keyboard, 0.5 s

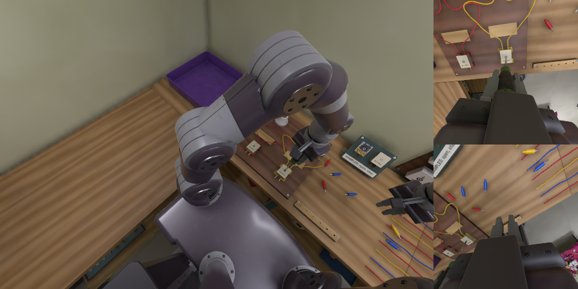R 523 578 93, 0 100 0, 31 0 -95, 14. L 288 577 266, 0 100 0, 45 0 -89, 31. Base. Camera 749, 0 88 48, 100 0 0

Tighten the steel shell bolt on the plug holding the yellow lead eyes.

L> a1 w2 e63 j1 x10
